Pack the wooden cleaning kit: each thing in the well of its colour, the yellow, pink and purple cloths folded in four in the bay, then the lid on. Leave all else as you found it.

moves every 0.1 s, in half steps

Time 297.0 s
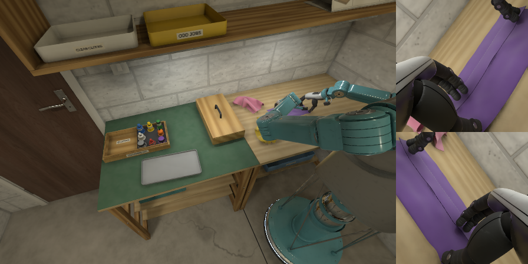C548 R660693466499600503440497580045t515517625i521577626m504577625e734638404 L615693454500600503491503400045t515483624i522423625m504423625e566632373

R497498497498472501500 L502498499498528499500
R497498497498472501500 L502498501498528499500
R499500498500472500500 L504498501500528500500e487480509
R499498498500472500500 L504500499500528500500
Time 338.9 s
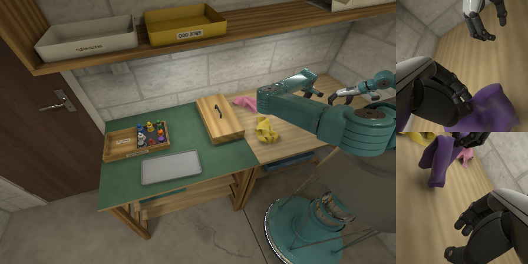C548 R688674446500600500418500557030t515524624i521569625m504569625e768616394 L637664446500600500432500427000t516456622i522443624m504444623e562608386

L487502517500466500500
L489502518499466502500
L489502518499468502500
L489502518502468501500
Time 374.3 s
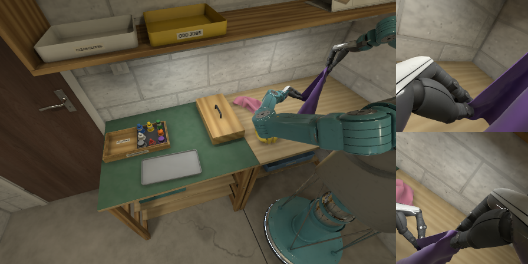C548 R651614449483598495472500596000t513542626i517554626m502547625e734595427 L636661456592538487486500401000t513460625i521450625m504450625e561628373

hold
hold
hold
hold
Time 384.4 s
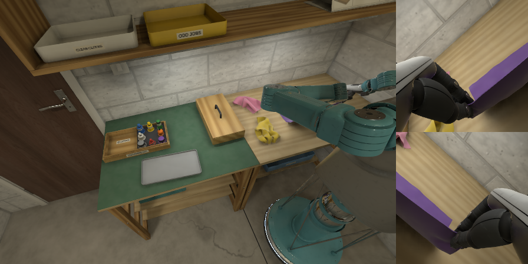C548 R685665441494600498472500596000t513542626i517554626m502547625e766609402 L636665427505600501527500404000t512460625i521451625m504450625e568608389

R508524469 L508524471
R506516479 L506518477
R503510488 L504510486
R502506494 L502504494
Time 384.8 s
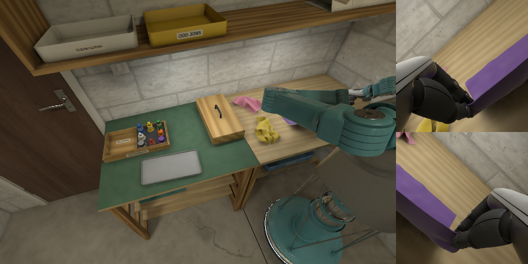C548 R687668437494600498472500596000t513542626i517554626m502547625e768610399 L637668423505600501527500404000t512460625i521451625m504450625e569610388

L501502498
hold
hold
R498504506 L498504506
R496508514 L496510514
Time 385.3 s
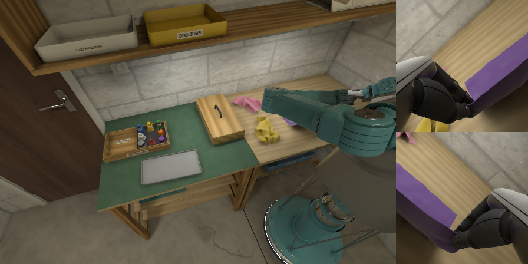C548 R686669437494600498472500596000t513542626i517554626m502547625e768610400 L637669423505600501527500404000t512460625i521451625m504450625e569610388

R495514519 L492516523
R491518525 L490518528
R491520527 L490518530
R491520527 L490520530
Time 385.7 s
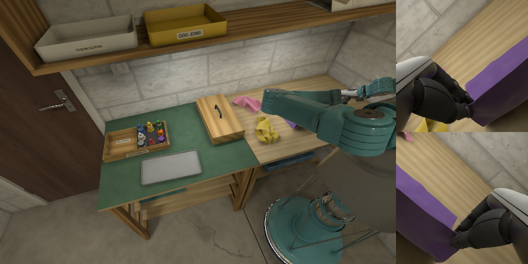C548 R685673443495600498472500596000t513542626i517554626m502547625e765612401 L635673429505600501527499404000t512460625i521451625m504450625e569611387

R491520527 L490520530
R493520527501502498500 L490520530e501498502
R493520527 L490518530
R493520527 L489518532
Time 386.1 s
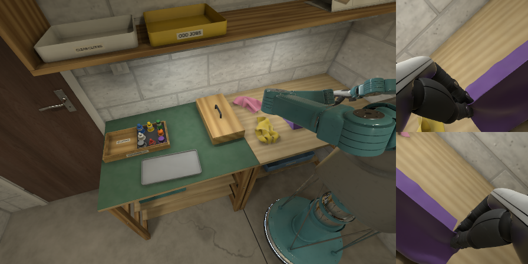C548 R683677449495600498473501596000t513542626i517554626m502547625e761615404 L632677436505600501527499404000t512460625i521451625m504450625e569612388

R491518527502500501500 L490520530
R491518525 L490520528
R494520523 L493520525
R494520523 L494520523
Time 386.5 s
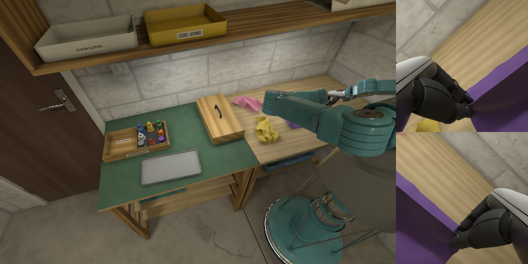C548 R681681454495600499473500596000t513542626i517554626m502547625e758618405 L631681442505600501527499404000t512460625i521451625m504450625e570613387

R494520523 L494520523
R494520523 L494520523
R494520523e485502510 L494520523
R494520523 L494520521
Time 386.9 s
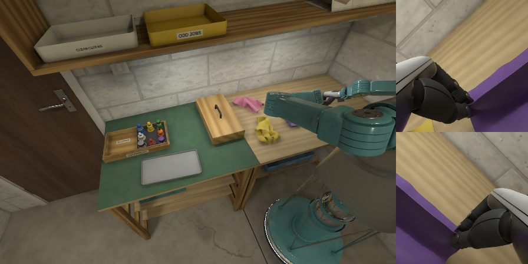C548 R680686459495600499473500596000t513542626i517554626m502547625e755620407 L629686447505600501527499404000t512460625i521451625m504450625e572615387

R494520521 L494520521
R495520519 L493520519
R495518517 L493518517
R496516514 L496516514
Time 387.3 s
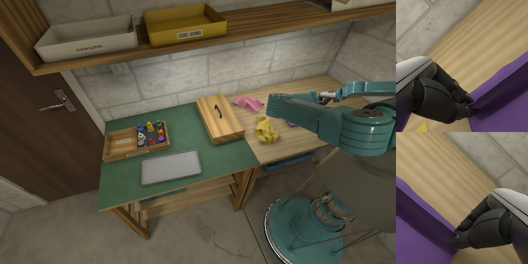C548 R678690463495600499473500596000t513542626i517554626m502547625e751621408 L628690451505600501527499404000t512460625i521451625m504450625e575617387

R499516512 L497516512
R497516512 L497516510e510502503
R497516510 L495516511e510502503
R499516510 L497514512e510504501
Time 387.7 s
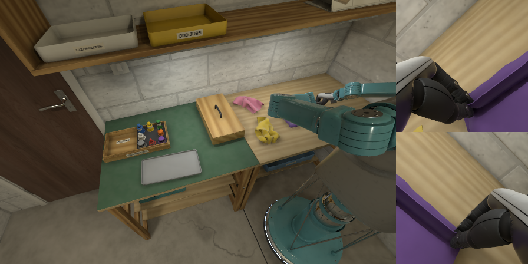C548 R678693465495600499473500596000t513542626i517554626m502547625e749623409 L627693453505600501527499404000t512460625i521451625m504450625e577618387

R498512508 L498512506e508506500
R499506504 L499508504
R499502502
hold
hold
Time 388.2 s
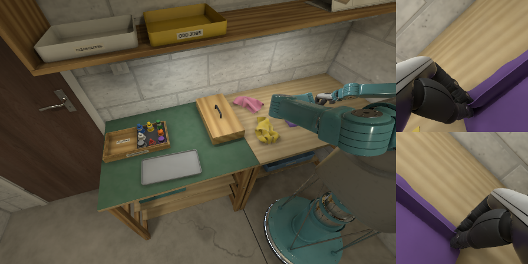C548 R677694466495600499473500596000t513542626i517554626m502547625e748624409 L627695454505600501527500404000t512460625i521451625m504450625e578618387

hold
Rt504526490i503483493m502495496 Lt505477491i498514494m500506497
Rt503511496i503493497m502503499 L499500502t504491496i500502498m500497499
Rt501492499i503508499m501513500 Lt503506499i500488500m500488500
Rt499486499i500515501m501519502 Lt502512500i497482501m500487500
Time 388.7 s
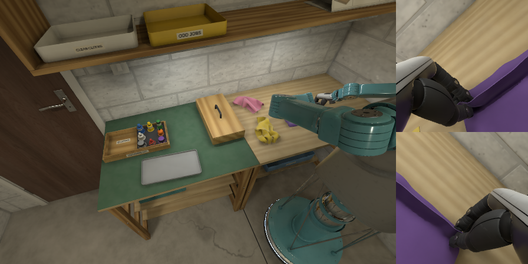C548 R678695466495600499473500596000t515541625i521557625m504554625e748624409 L627695454505600501527500404001t513461624i522447626m504444625e578618387

Rt499484498i500512499m501516500 Lt503514500i498482500m500486500
Rt500489499i500506499m501509500 Lt501510500i499489499m500493500
Rt500496500i500500499m500502499 Lt500503500i500497500
Ri500499500 Lm500500501
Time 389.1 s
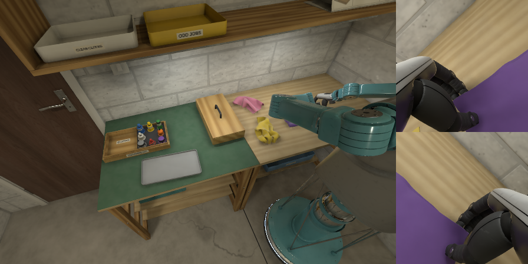C548 R678695466495600499473500596024t515527624i521566625m504566625e748624409 L627695454505600501527500404024t515473624i521434625m504434625e578618387

R499500502
R499498502 L499498502
R499496502
R499496502 L499496502
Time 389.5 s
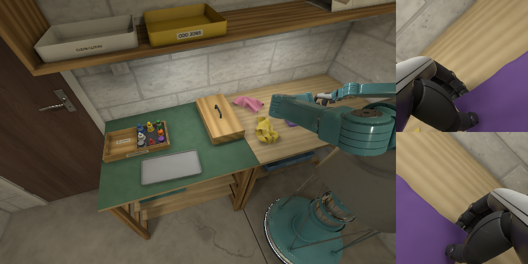C548 R677694467495600499473500596023t515528625i521566625m504566625e748624409 L627694455505600501527500404023t515472624i521434626m504434626e578618388

R501498502 L499496502
R501498502 L499496502
R499494502t500494500i500506500m500505500 L498494501t500505500i500495500m500495500
R499490502501500498500 L498490501499500502500t500506500i500494500
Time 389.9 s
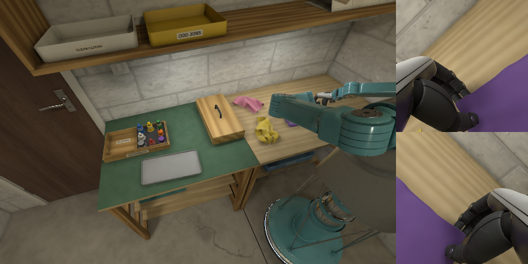C548 R677693467495600499473500596028t515525625i521568625m504568625e748623410 L627693455505600501527500404027t515474624i521432626m504432626e578618388

R499486504501500496500t500495500m500505500 L499486504501500504500
R499482504502498494500 L501482504500500506500m500498500
R498480501502496494500t500496500i500504500m500504500 L498478501498500506500t500503500i500497500m500496500
R496482499501494496500t500491500i500509500m500509500 L496478501498500506500t500503500
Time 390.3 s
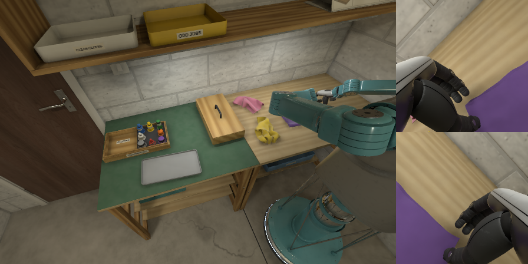C548 R677689468499600500471500596038t515521625i521573625m504573625e747622411 L626689456501600501527500404036t515479624i521427626m504427626e578616389

R493486496501486498500t500486500i500514500m500514500 L492480498499502504500
R488490493501474498500t500483500i500517500m500517500 L491482495499504502500
R484494490500468500500t500482500i500518500m500518500 L488482493500506500500
R482496489500466500500t500482499i500514500m500518500 L488482493500506500500
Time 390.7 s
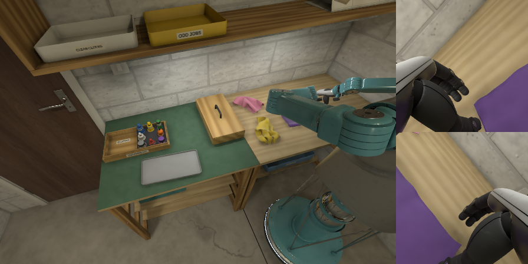C548 R675687466500600500454500589078t515501625i521594626m504594625e749620411 L624685454500600501524501403039t515480624i521426626m504426626e574613389

R484496490500466500500t500486499i500512499m500514500 L488484493500506500500
R484496490500466500500 L488484491498506499500e477482500
R483496487499466502500i500505500 L488484491498506499500
R483496487499466502500e499478512 L488482493500506500500
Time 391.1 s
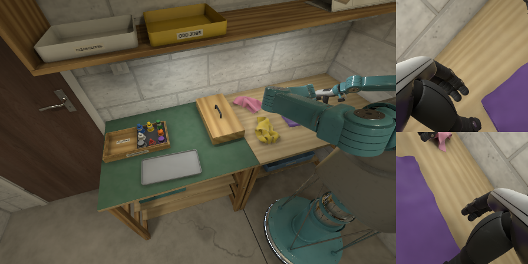C548 R671687463499600500432499574096t515490624i521605625m504604625e749617413 L621681453500600500520500402039t515480624i521426626m504426626e569610388

R485496488500466500500 L488484493500506500500
R485496488500466500500 L486484492500506500500
R481496487498464499500 L488484491500506500500
R482496489500466500500 L488482491500506500500
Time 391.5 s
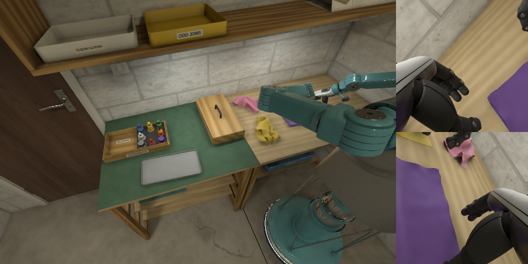C548 R667686461500600500416500554096t515490624i521603625m504604625e748613416 L619678451500600501515501401039t515480624i521426626m504426626e564607387

R482496489500466500500 L488484493500506500500
R485496488499466502500 L486484492500506500500
R484496490499466502500 L488482491498506499500
R483498487500466500500 L488484493498506499500
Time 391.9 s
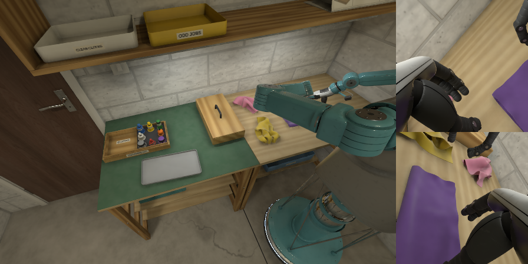C548 R664685458499600500405499531096t515490624i521603625m504604625e745611418 L616674449500600500510500401039t515480624i521426626m504426626e560605385

R483496487500464500500 L488484493500506500500
R485496488500464500500 L486482492500506500500
R483496487500466500500 L488482493500506500500
R482496489500466500500 L488484491500506500500
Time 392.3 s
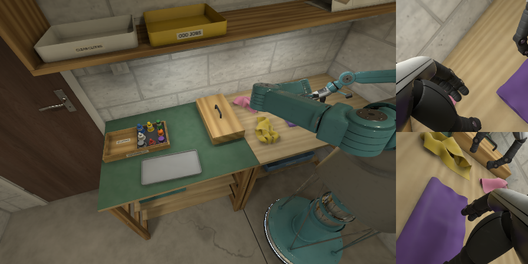C548 R660684455499600500400499505096t515490624i521603625m504604625e741612419 L613670447500600501506501400039t515480624i521426626m504426626e555603383

R483496487500466500500 L488484491500506500500
R483496487500466500500 L488484493500506500500
R486496490500470500500 L489486493
R491498494500480500500 L493490496500502500500
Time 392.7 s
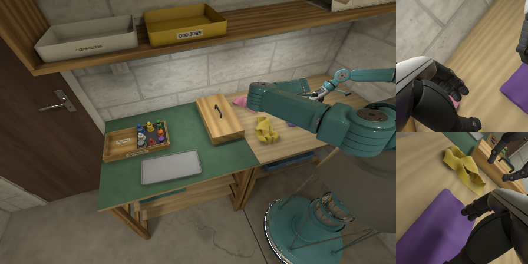C548 R657683453499600500402499482096t515490624i521603625m504604625e736614421 L611667445500600501503501400039t515480624i521426626m504426626e552600381

R495500497500490500500 L496496499
L498498499
R500500500
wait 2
R500506500
